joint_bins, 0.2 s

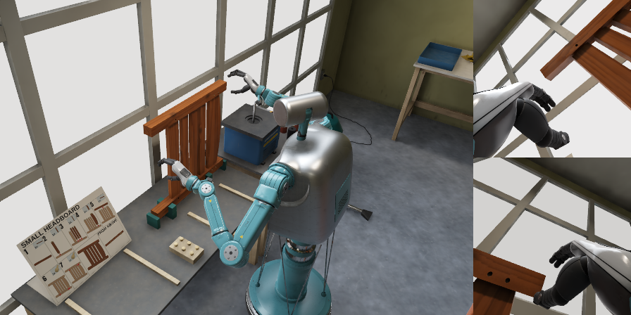R joints 71 62 -43 130 -1 -54 89, 589 -237 569, 91 28 -32, 38 -20 90, 64, tips 15 7 124, 21 86 126, 4 86 126. L joints 7 52 1 135 -16 -40 67, 547 335 394, 88 1 -47, -47 -7 -88, 56, tips 15 -11 124, 21 -82 126, 4 -82 125. Torso joints 242. Base. Camera -380 1364 1474, 40 -70 -59, -85 -53 6

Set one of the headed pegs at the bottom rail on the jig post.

141 136 130 117 176 141 123 172 128 128 128 128 128 128 128 128 128 98 141 143 129 145 125 132 150 128 128 128 128 128 128 128 128 128 127 128 128 128
